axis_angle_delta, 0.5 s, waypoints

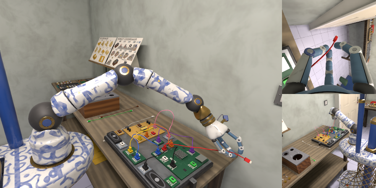R 647 -440 157, 24 -68 -70, -63 -65 42, 11, tips 0 -9 147, 21 12 147, -6 4 146. Base. Camera 17 -637 588, 57 75 -33, 80 -60 2

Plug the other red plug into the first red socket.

position: 0.0 0.0 0.0; rotation: -0.36 0.92 0.17 0.1; gripper: 0.6; thumb: 0.0 0.2 -0.1; index: -0.6 -0.4 0.0; middle: 0.1 -0.1 0.0
base: 0.0 0.0 0.0
